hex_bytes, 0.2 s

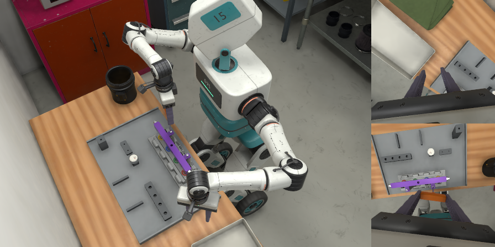R -129 1209 918, 0 100 0, -26 0 96, 79. L -12 1255 499, 0 100 0, -97 0 24, 50. Base. Camera 1464, -4 81 58, 100 5 0

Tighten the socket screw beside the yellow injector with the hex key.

8047FE8008008012D97648008008008008008009C2800800800
